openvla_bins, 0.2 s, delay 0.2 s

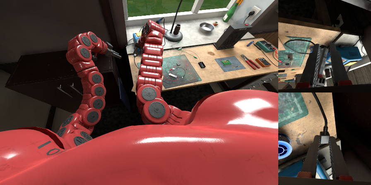R -30 -315 762, -38 18 91, -90 -28 -32, 19. L -150 -266 668, 43 -6 90, -62 -74 25, 20. Camera 589, 0 -45 -89

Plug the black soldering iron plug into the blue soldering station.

127 125 127 127 137 144 0 133 127 132 149 119 138 63
